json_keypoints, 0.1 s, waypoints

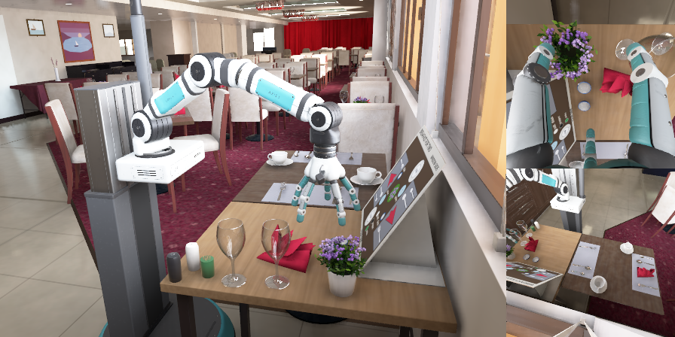R 707 -243 218, 0 0 -100, -59 81 0, 158, tips 0 -90 147, 86 -28 147, 53 73 147, -53 73 147, -86 -28 147. Base. Camera 822 -1270 659, -28 91 -30, 96 28 -4
{"arm": {"points": [707.3, -243.1, 338.1, 759.6, -315.0, 218.0, 654.5, -171.2, 218.2], "thumb": [0.0, -90.2, 146.8], "index": [85.7, -28.0, 146.9], "middle": [52.6, 73.3, 146.9], "ring": [-52.9, 72.6, 146.8], "little": [-85.7, -28.0, 146.9]}, "base": [0.0, 0.0, 0.000]}

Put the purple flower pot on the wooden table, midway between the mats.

{"arm": {"points": [706.1, -243.1, 338.8, 758.7, -315.6, 219.1, 653.6, -171.8, 218.4], "thumb": [0.0, -89.4, 146.9], "index": [85.6, -28.0, 147.0], "middle": [52.5, 73.3, 146.9], "ring": [-52.6, 73.1, 147.0], "little": [-85.6, -28.1, 147.0]}, "base": [29.6, -38.7, -0.002]}
